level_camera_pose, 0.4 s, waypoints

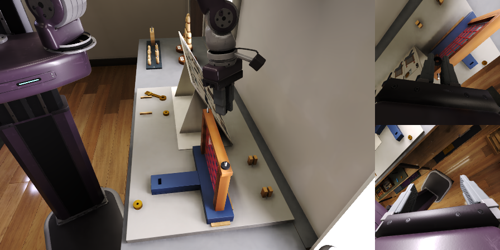R -466 283 222, 43 90 7, -27 21 -94, 94. L 99 361 500, 12 98 -13, -74 0 -67, 18. Base. Camera 602, 0 64 77, 100 -1 0
R383571305543590507473521406094 L525590375512598487426500433018 B500500500

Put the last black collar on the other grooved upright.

L513587383513599490437500422013
